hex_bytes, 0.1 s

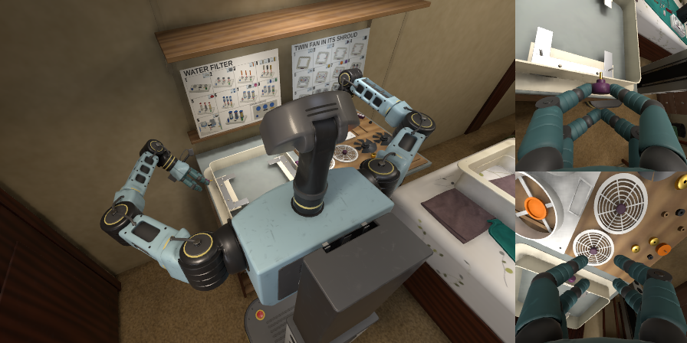R 304 650 862, -11 98 -15, 83 0 -56, 33, tips 19 -24 131, 19 24 131, -19 24 131, -19 -24 131. L -257 704 621, 69 71 -14, 36 -50 -79, 18, tips 18 16 130, 19 -18 131, -19 -5 127, -19 5 127. Base. Camera 828, -4 72 70, 100 6 0

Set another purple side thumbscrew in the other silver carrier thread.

7F67FA7FD800800800B478008008008008008008008008008008008007D07D6832800800800F9C800800800800800800800800800800800800800800800
